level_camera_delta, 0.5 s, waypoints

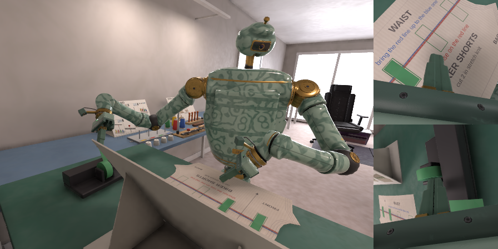R -336 276 689, 15 71 -68, -70 56 43, 0. L 146 337 574, -68 71 19, 26 0 97, 0. Base. Camera 404, 1 25 97, 100 -5 0

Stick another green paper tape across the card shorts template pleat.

R652496463499436505500 L500500500500500500501 B500500500
